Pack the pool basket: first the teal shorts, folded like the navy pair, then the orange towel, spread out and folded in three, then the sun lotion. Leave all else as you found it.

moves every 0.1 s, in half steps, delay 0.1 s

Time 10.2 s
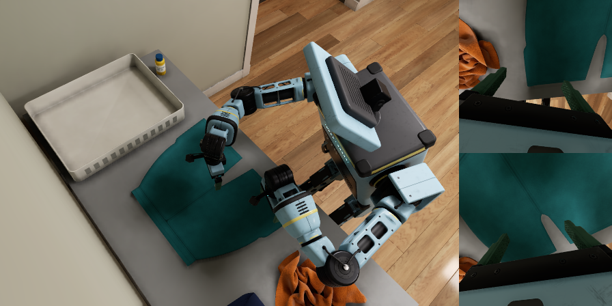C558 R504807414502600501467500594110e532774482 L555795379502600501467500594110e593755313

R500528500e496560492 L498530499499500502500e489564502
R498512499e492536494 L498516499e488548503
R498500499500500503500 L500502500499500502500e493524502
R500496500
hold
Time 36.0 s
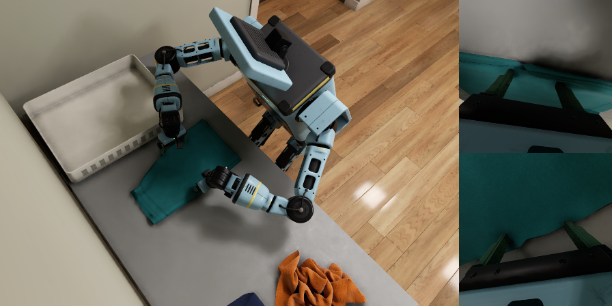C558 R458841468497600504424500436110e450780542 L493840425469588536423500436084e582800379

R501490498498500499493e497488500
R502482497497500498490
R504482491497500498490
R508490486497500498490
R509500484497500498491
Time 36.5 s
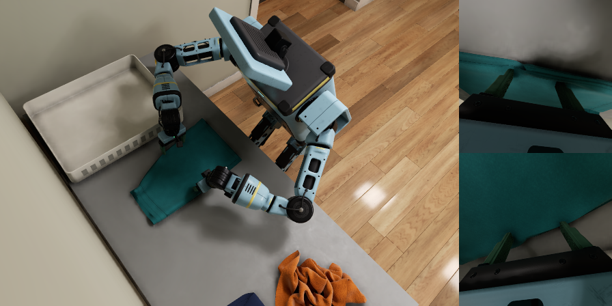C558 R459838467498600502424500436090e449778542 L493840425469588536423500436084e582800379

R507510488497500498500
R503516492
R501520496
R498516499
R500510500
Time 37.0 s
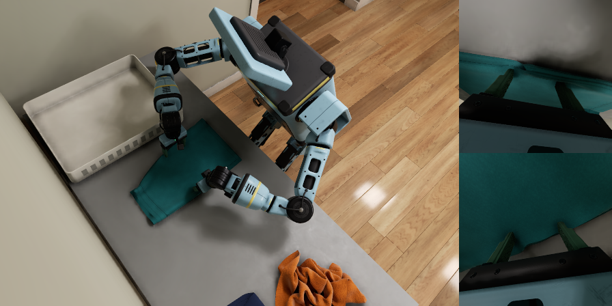C558 R460841464499600500424500436085e450780540 L493840425469588536423500436084e582800379

R500506500498500499497
R500506500498500499490 L500508500500500500490
R500506500500500500490 L500508500500500500490
hold
L501508498
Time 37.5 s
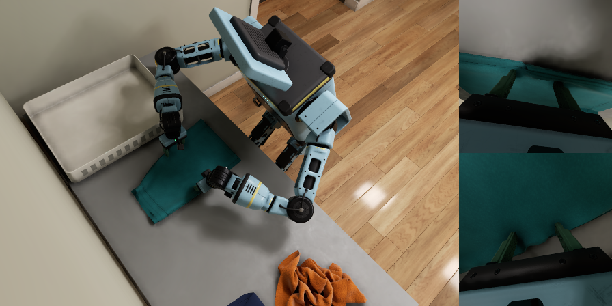C558 R460842464500600500424500435074e450780541 L493840425469588536423499436074e582800379

R499506502500500500494 L501508498500498497494
hold
L501508498498500499500
R500506500500500500490 L501508498498500499490
R500506500500500500490 L501508498500500497490
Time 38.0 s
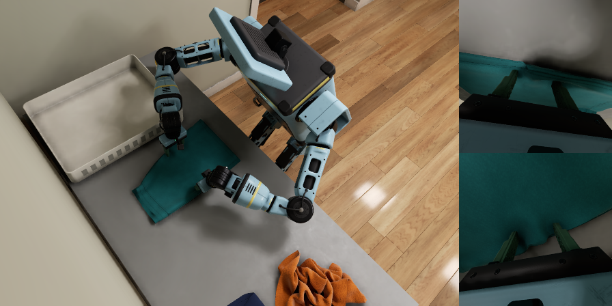C558 R460842464500600500424500435068e450780541 L493840425469588536424500435069e582800379

hold
L500508500500500500500
R500506500500500500494 L500508500500500500494
hold
hold
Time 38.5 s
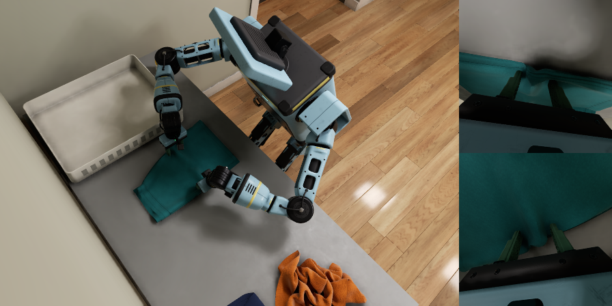C558 R460842464500600500424500435056e450780541 L493840425469588536424499435053e582800379

R499506502
R499506502500500500491 L501508498500500497490
L501508498500500497490
hold
hold
R499506502503500500493 L501508498500500500493
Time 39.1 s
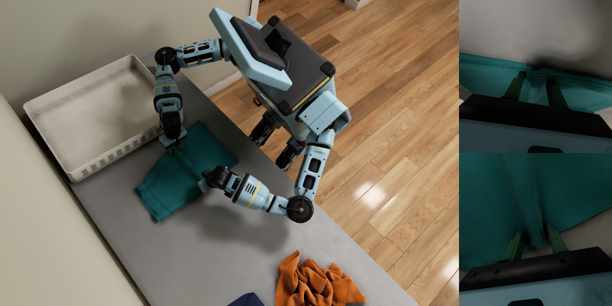C558 R460842464500600499424500435044e450780541 L493840425469588536424500436044e582800379

hold
R500506500500500500500
hold
hold
R500506500500502500492 L501508498500500497492
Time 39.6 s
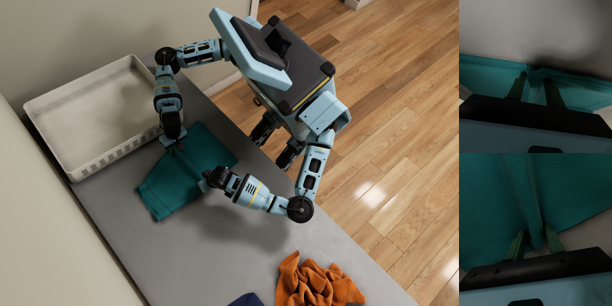C558 R460842464500600500424500435038e450780541 L493840425469588536423499436037e583800379

hold
hold
hold
R499506502501500498491 L500508500500500497492
hold
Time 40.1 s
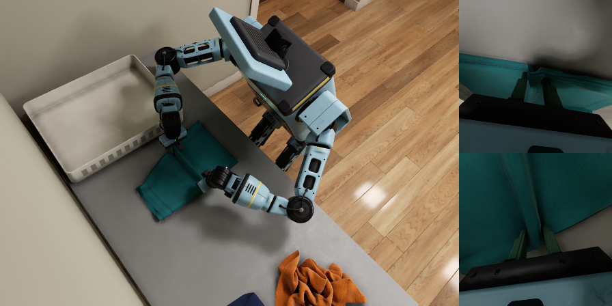C558 R460841464500600499423499436024e450780541 L493840425469588536423500436024e582800379

hold
R500508503502500501492 L501508498500500500491
hold
R502508501501500498492 L503510500500500497493
hold
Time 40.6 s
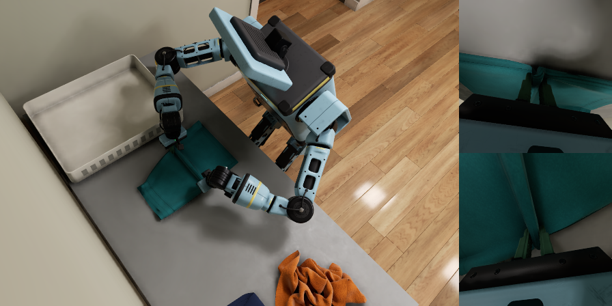C558 R460841464499600499424499436012e450780541 L493840425469588536423499436011e582800379

R500510503501500498494 L500510500500500497494
R500510503503500500494 L500510500501500498494
R502510501503500500495 L501510498501500498495
L501510498498500499495
L500510500498500499495
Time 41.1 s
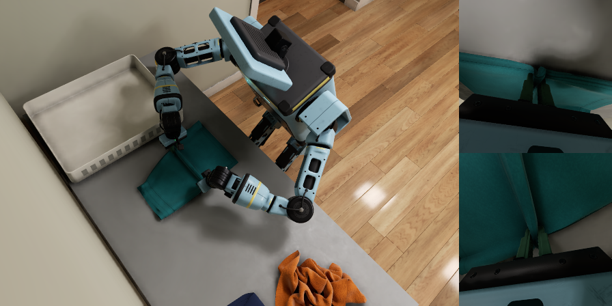C558 R460841464499600500424499436011e450780541 L493840425469588536423500436010e582800379

hold
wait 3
R500494503 L503496500
R500480503500500500500 L503482500
R500468500 L498468499498500499500
R500458500499500502500 L500458500497500500500
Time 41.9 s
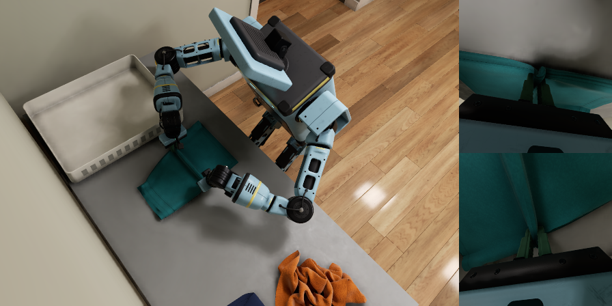C558 R460839464499600500424499436010e450779541 L493838425470588536424500436010e582799378

R499452502 L500454500496500502500
R500450500499500502500 L501452498
R500446500499500502500e496468502 L500448500497500500500
R499442502499500502500 L500444500
R499438502499500502500 L500440500497500500500
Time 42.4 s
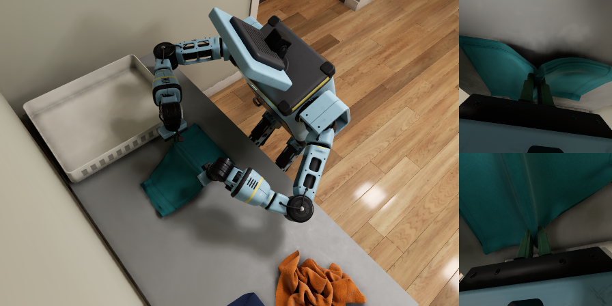C558 R460826464498600498424497435010e449773541 L493826425469589533424497435009e580793377

R500438500499500502500 L500440500497500500500
R498436499498500503500 L498436499496500502500
R498432499498500503500 L498434499496500502500
R498430499496500505500 L497432498495500504500
R495430496495500506500e500460500 L495430496492500504500
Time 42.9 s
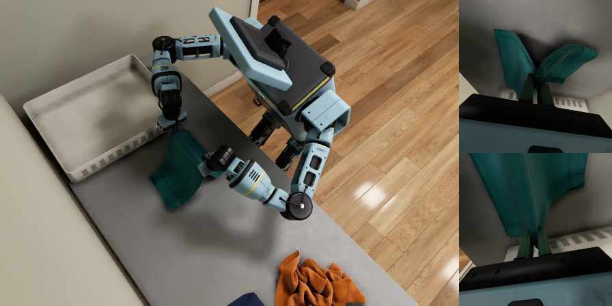C558 R460809464496600496424494436010e448765541 L493808425468590530424494435009e576785375

R494430495495500506500e501458498 L494430495492500504500
R492428494495500506500 L492430494492500504500
R489430492495500506500 L492430491494500505500
R489430492496500505500 L490430490494500505500
R490432490496500505500e506458492 L488432489493498502500
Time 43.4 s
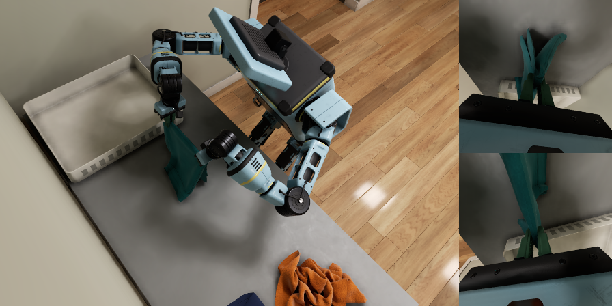C558 R458791463490599492424487436010e449754540 L491791424464590524424487436009e570775375

R487434490495500506500e510444500 L486432489492498504500e485476504
R486436489494500505500e510448500 L486436489494500505500e482456507
R486438489494500505500e510460497 L486438489495500504500
R488444489496500505500e510468490 L488442489495500504500
R488444489496500505500e513460490 L488446489495500504500
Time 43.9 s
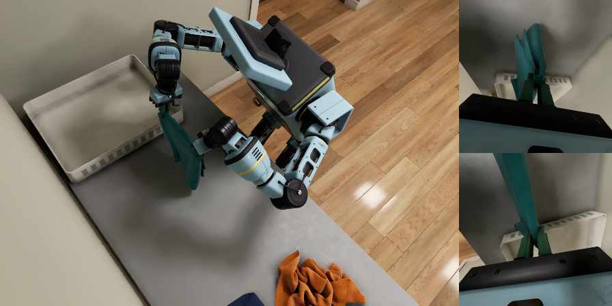C558 R454771460485598487425480437010e451742539 L487771420461590518425480437009e565763376

R487448490496500505500e515454496 L488448489495500504500
R487452490496500505500 L487450490495500504500
R489458492496500505500 L489456492495498504500
R490464493 L492462491
R495478496 L496480495497500500500
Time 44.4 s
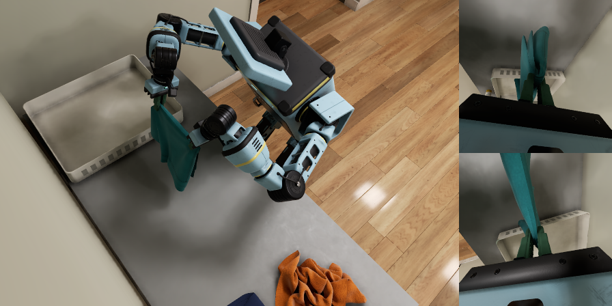C558 R451758457481597484426475437010e454733537 L484758418458590514426475437009e562754379

R498492499499500502500 L498492499
hold
hold
hold
hold
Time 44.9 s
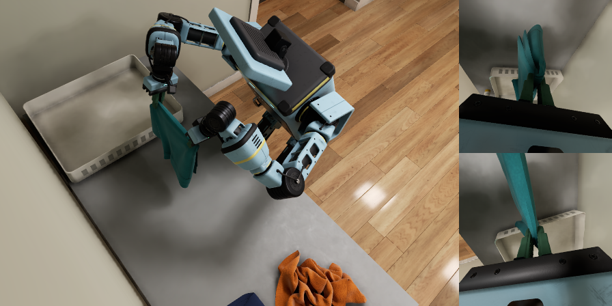C558 R450755456480597483427474437010e455732536 L483755417458590513426474438009e561752380

hold
hold
hold
R500500500
hold
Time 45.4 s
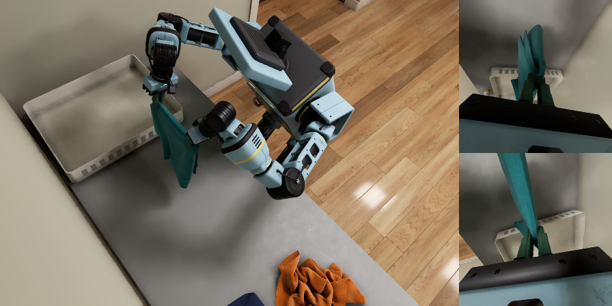C558 R450755456480597483427474437010e455732536 L483755417458590513426474437009e561752380

hold
hold
hold
hold
hold
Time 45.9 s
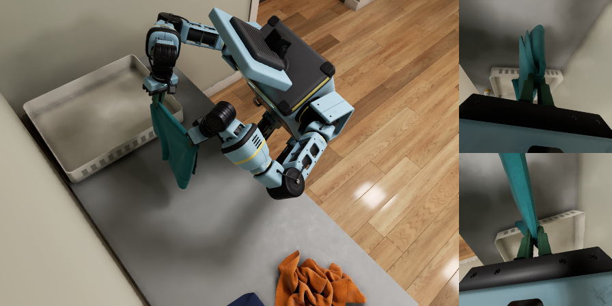C558 R450755456480597483427474437010e455732536 L483755417458590513426474437009e561752380

hold
hold
hold
hold
hold
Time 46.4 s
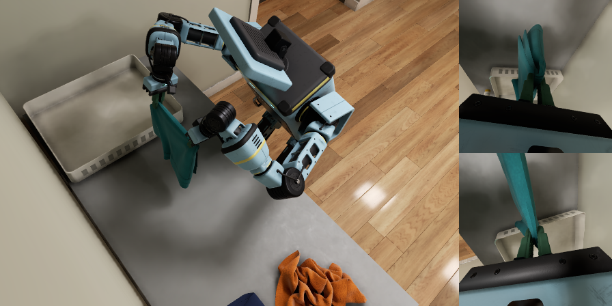C558 R450755456480597483427474437010e455732536 L483755417458590513426474437009e561752380

hold
hold
hold
hold
hold
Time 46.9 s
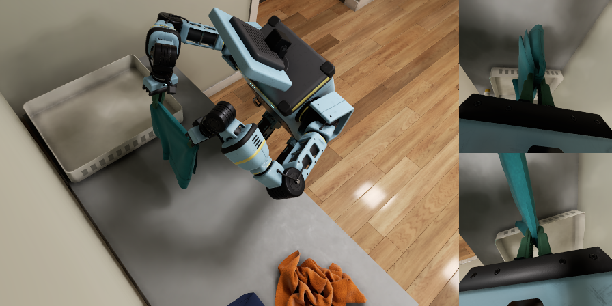C558 R450755456480597483427474437010e455732536 L483755417458590513426474437009e561752380

hold
hold
hold
hold
hold
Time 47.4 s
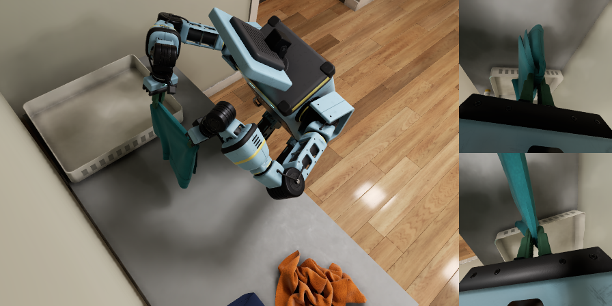C558 R450755456480597483427474437010e455732536 L483755417458590513426474437009e561752380

hold
hold
B500498500
B501495500
B502490500
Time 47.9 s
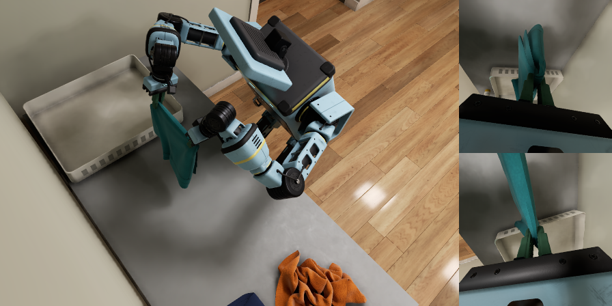C558 R450755456480597483427474437010e455732537 L483755417458590513426474437009e561752380

B503486500
B503482500
B503479500
B504476500
B505473500
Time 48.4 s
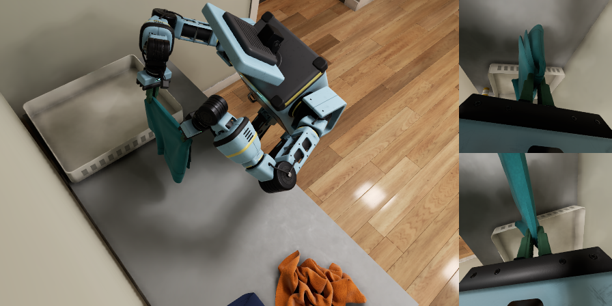C558 R444755462480597483427474437010e449732542 L477755423458590513426474437009e555752386

B505470500
B506468500
B506466500
B506465500
B506463500
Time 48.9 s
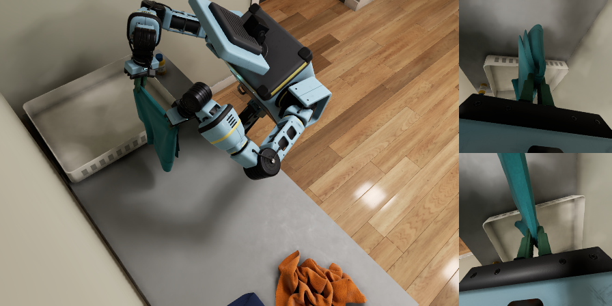C558 R432755474480597483427474437010e437732554 L465755435458590513426474437009e543752397

B507462500
B507462500
B507463500
B506463500
B506464500
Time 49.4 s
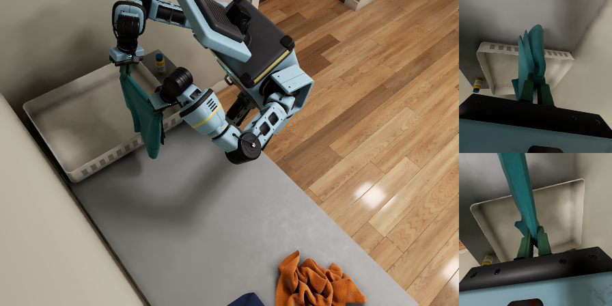C558 R415755490480597483426474437010e422732569 L449755451458590513426474437009e528752412

B506465500
B506467500
B505469500
B505472500
B505474500
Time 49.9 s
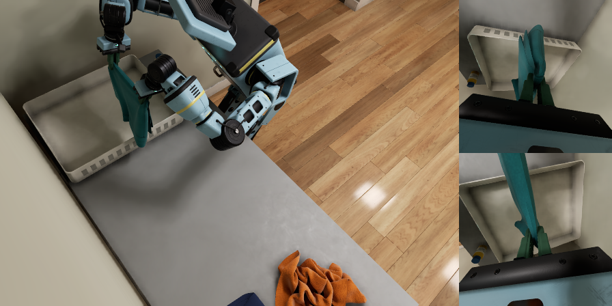C558 R402755503480597483426474437010e408732582 L435755464458590513426474437009e514752425

B504477500
B503481500
B502485500
B502489500
B502493500
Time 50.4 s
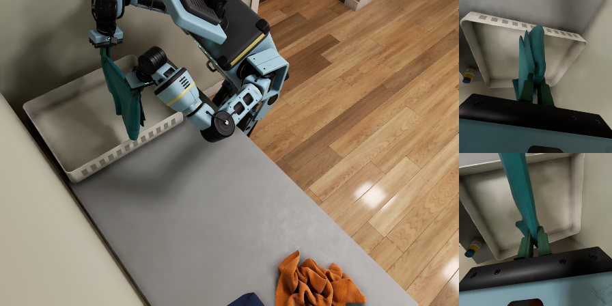C558 R394755511480597483426474437010e400732590 L428755472458590513426474437009e506752434

B501496500
hold
hold
hold
hold
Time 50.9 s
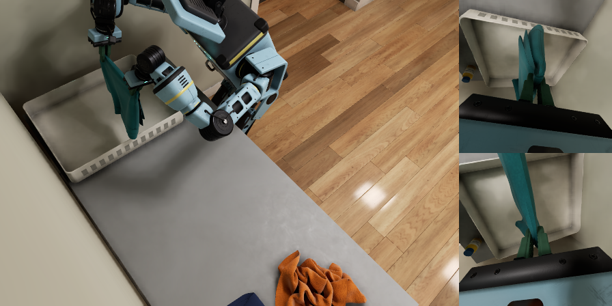C558 R393755512480597483427474437010e398732592 L427755473458590513426474437009e504752435

hold
hold
hold
hold
hold
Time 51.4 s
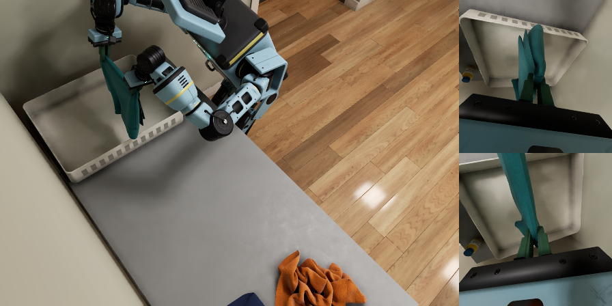C558 R393755512480597483427474437010e398732592 L427755473458590513426474437009e504752435

Re502494504
Re509474512
Re515458516
Re520454517
Re522454514
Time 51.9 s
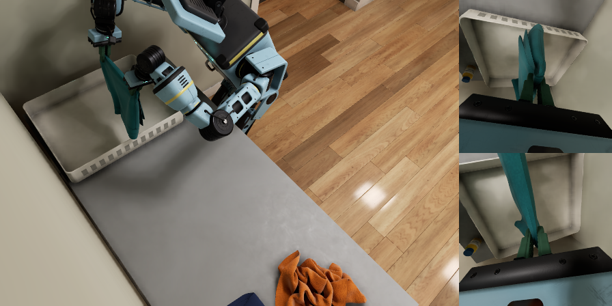C558 R393755512480597483427474437010e400727594 L427755473458590513426474437009e504752435

Re523456513
Re526456509
Re527456508
Re531456506
R503500500e532458504
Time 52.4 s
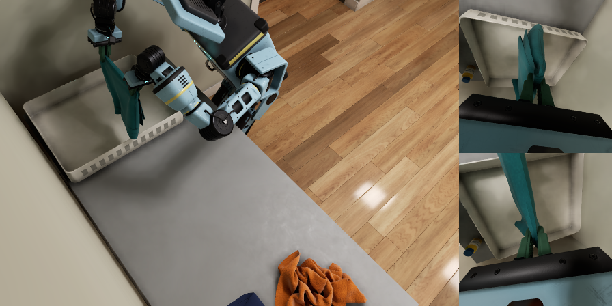C558 R393755512480597483426474437010e406715597 L427755473458590513426474437009e504752435

Re532460501
Re533462500
R500498500
hold
hold
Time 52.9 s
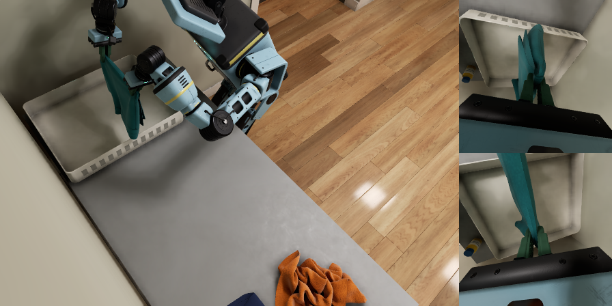C558 R393755512480597483426474438010e414706598 L427755472458590513426474437009e504752435

hold
hold
hold
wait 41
R482498507499500502500 L482498507499500502500
R462496514498500503500e479520512 L462496514496500502500
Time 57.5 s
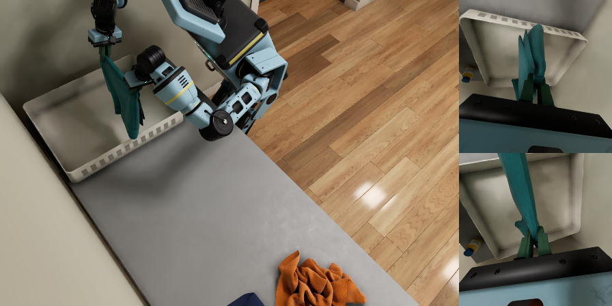C558 R393755512480596483427474437010e414706598 L426755473458590513426474437009e504752435

R447496517499500504500e468536513 L447496517496500502500
R441496518499500504500e466542512 L442496517495500504500
R438496516498502506500e467542510 L439496514
R436494515498502506500e470542507 L436494515496500505500
R432496514498502506500e472542501 L433496512494498505500
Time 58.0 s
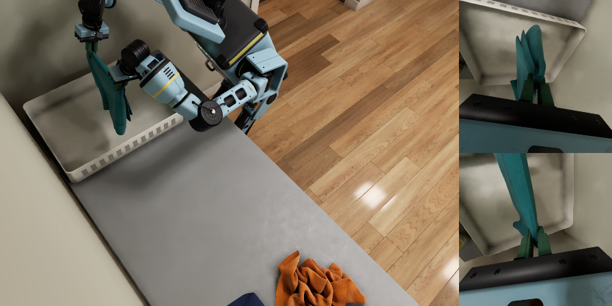C558 R378754516476595482427470438010e406715601 L411754477456589510427471438009e495749443

R431498508497502508500e480532497 L432498506494498505500
R434498500497500508500e490518490 L436498499494500505500
R439496491497500508500e496512482 L440496493494500505500
R446498482497500508500e499508472 L446498482494500505500
R451500473497502508500 L452500471492500507500
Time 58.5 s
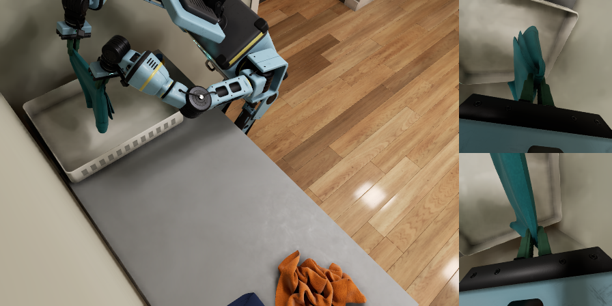C558 R360753516471593479429464440010e402722598 L393753477452588505428465440009e485744454

R454508465496502509500 L454506465492498507500
R455514463496500509500 L455516463492498507500
R457524465494500508500 L456526462492500507500
R457530465494500508500 L458532463495500506500
R458536466495500506500 L459534464495498506500
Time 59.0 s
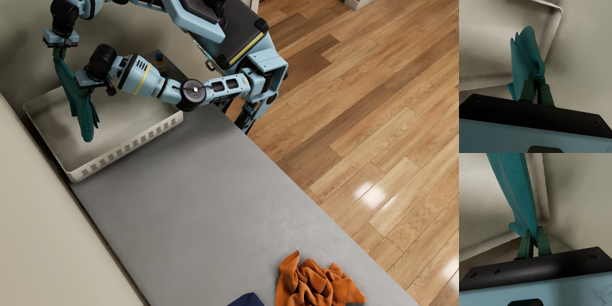C558 R348758507464590475431457442010e401727588 L381758468448585500431457442009e480744461

R461538468495502506500 L463536467494498505500
R465538471497502508500 L466538469494500505500
R466534472498500506500e507522460 L466538472494500505500
R469532474496500505500e506520462 L469534474
R476528479496500505500 L474526478498500503500
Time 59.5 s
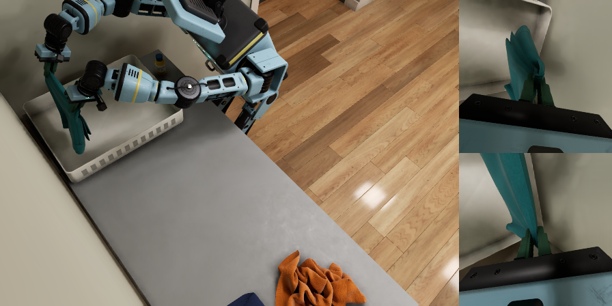C558 R338768498460587473433452443010e402734577 L371768459444583495433452444009e475747467

R486516489 L487514488498500503500
hold
L501498498
hold
hold
